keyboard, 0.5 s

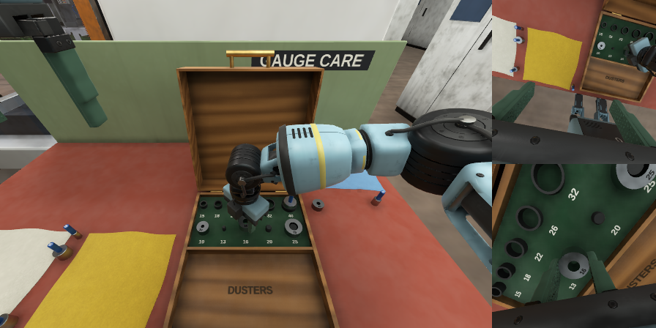R -2 453 271, 0 100 0, 70 0 -71, 38. L -231 93 190, 0 100 0, 100 0 0, 110. Base. Head 0 41. Camera 516, 0 66 75, 100 0 0

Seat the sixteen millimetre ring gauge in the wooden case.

R> f11 x38
